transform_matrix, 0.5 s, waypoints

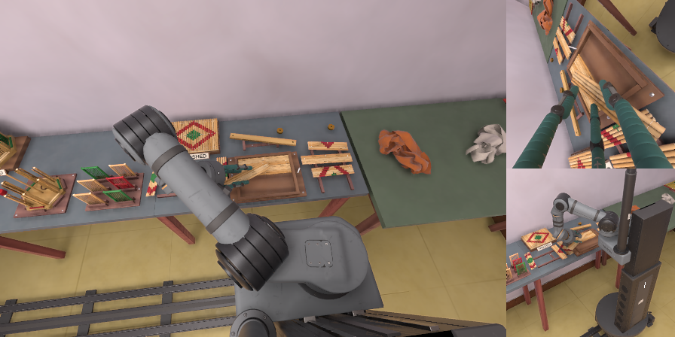R 415 152 95, 32 -69 -65, -92 -7 -38, 50. Base. Head -6 61. Camera 5 162 871, 48 -5 -87, -11 -99 0
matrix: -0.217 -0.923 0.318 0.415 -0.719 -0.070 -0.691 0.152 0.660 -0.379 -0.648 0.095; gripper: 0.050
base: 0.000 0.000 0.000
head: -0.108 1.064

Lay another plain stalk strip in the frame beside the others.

matrix: -0.458 -0.887 0.051 0.404 -0.594 0.264 -0.760 0.081 0.661 -0.378 -0.648 0.089; gripper: 0.045
